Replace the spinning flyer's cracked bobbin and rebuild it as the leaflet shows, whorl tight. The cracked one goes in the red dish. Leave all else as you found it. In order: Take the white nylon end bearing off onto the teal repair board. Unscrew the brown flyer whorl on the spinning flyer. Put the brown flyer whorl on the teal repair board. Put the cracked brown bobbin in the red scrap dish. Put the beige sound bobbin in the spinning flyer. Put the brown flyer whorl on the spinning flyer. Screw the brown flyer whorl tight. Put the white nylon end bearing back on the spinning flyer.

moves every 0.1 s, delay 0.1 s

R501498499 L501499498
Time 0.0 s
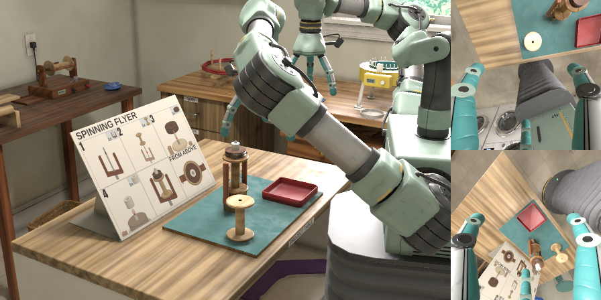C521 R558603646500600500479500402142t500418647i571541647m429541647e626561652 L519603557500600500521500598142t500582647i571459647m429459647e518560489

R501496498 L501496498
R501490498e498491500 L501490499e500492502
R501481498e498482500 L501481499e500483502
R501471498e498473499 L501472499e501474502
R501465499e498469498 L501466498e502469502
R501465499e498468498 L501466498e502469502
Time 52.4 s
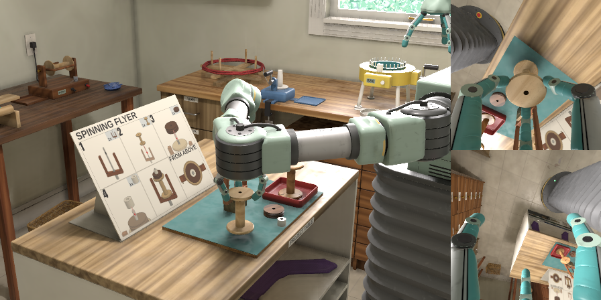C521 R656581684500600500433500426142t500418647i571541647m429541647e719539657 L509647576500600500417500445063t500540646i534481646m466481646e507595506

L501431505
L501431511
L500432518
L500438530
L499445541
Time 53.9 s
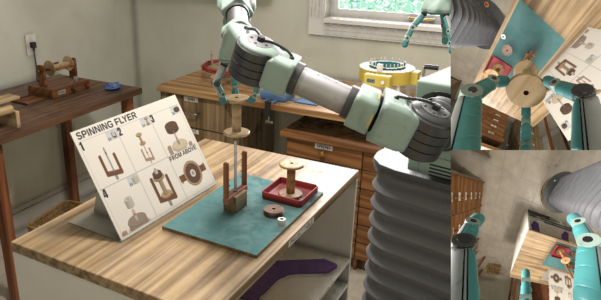C521 R656582685500600500433500426142t500418647i571541647m429541647e719539657 L507603615500600500417500445063t500540646i534481646m466481646e515564548

hold
hold
hold
hold
L501502498
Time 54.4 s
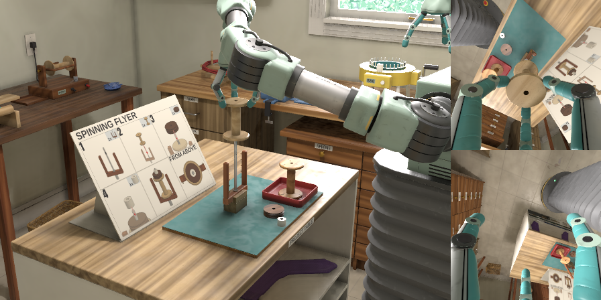C521 R656582685500600500433500426142t500418647i571541647m429541647e719539657 L507604616500600500417500445063t500540646i534481646m466481646e515565548

L500506498
L500511497
L500516498
L501527498
L501538498
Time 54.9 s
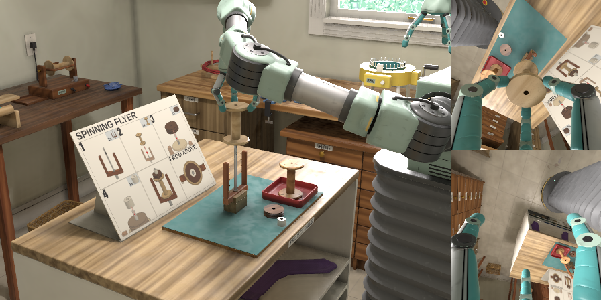C521 R656582685500600500433500426142t500418647i571541647m429541647e719539657 L507609615500600500417500445063t500540646i534481646m466481646e513569547

L501551498
L501559498
L501563498e491550498
L501562498e494548499
L501552498
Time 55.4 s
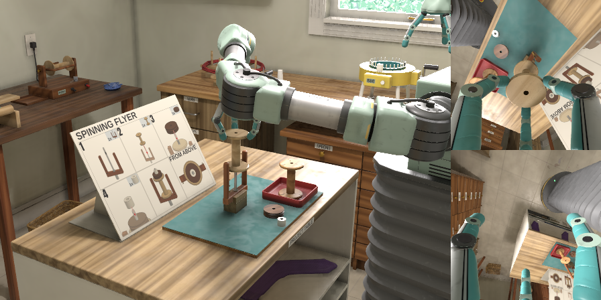C521 R656581685500600500433500426142t500418647i571541647m429541647e719539657 L507633615500600500417500445063t500540646i534481646m466481646e510585546

L501541498t500489497i486508496m514509496
L501524498t500496499i495503499m505503499
L500512499t500501500i501500500m499500500
Lt500502500i502499500m498499500
L500498499t500503500i503498500m498498500
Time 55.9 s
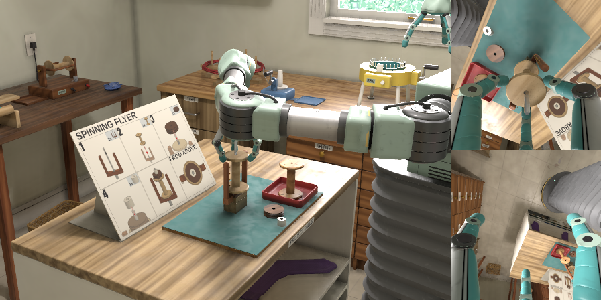C521 R656581685500600500433500426142t500418647i571541647m429541647e719539656 L507642615500600500417500445067t500542646i536480646m464480646e509592545

L502487498t500504500i503498500m497498500
L505477497t500508500i507496500m493495500
L515473493500496500500t500506500i506496500
L527477487500492500500t500500501i500500501m500500501
L541492482500486500500t500492500i491504500m509505500
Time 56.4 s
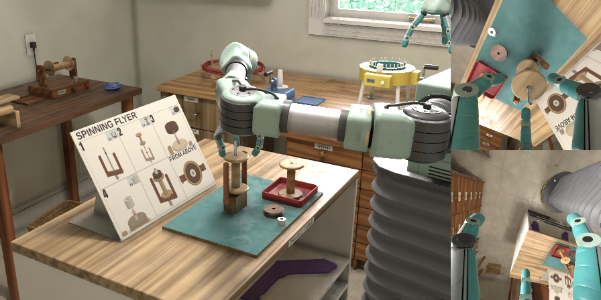C521 R656582685500600500433500426142t500418647i571541647m429541647e719539656 L511636614500600500418500442081t500549646i542476646m458476646e509588544

L550509478500482500500t500497500i497501500m503502500
L552528478500480500500t500496500i496502500m504502500
L547542480500481500500t500499500i501500500m499499500
L537555484500486499500
L527562488
